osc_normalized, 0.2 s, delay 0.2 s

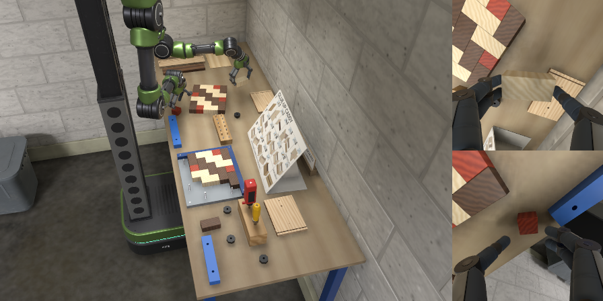R 186 110 73, -19 14 -97, -63 -78 1, 56, tips 0 -37 145, 12 36 146, -12 36 146. L 561 153 136, 0 1 -100, 95 30 0, 75, tips 0 47 145, 12 -46 147, -12 -46 147. Base. Camera 70 -1606 1345, 16 70 -69, 97 -22 0

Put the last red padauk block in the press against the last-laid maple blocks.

[-0.001, -0.011, -0.123, 0.008, 0.005, 0.016, 0.24, 0.000, 0.033, 0.000, 0.000, -0.030, 0.000, 0.000, -0.027, 0.000, 0.000, 0.000, 0.000, 0.000, 0.000, 0.000, 0.05, 0.000, 0.000, 0.000, 0.000, 0.000, 0.000, 0.000, 0.000, 0.000, 0.000, 0.000, 0.000]
